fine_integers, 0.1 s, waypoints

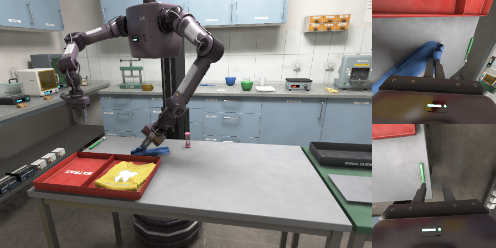R 469 -131 152, 0 0 -100, 51 -86 0, 40. L 323 192 37, 24 -62 -75, 27 -69 66, 4. Base. Camera 975 1063 509, -71 -63 -32, -66 75 -2
46857,-13116,15237,-30287,-8332,24,4003,32301,19154,3708,23790,4508,1684,434,0,0,0

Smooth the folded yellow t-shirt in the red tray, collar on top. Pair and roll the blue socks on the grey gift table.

46856,-13206,15226,-30275,-8328,19,4003,31869,19797,3265,23447,4987,1974,289,37,28,6
